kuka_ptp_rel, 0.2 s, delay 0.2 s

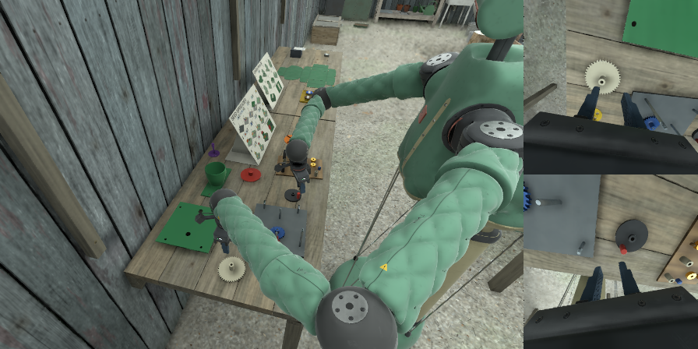R joints 58 30 -85 120 69 -99 60, 518 -3 109, -17 -9 -98, 47 -88 0, 30. L joints 80 60 -101 106 79 -72 47, 721 363 126, 0 0 -100, -3 -100 0, 40. Torso joints 810. Base. Camera 484 890 944, 17 -73 -66, -97 -24 2

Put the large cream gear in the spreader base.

R: PTP_REL {A1 -0.27, A2 5.04, A3 -0.06, A4 2.32, A5 1.45, A6 0.07, A7 -2.25}
L: PTP_REL {A1 -1.20, A2 -0.09, A3 -0.53, A4 -0.87, A5 -0.78, A6 1.50, A7 -0.36}
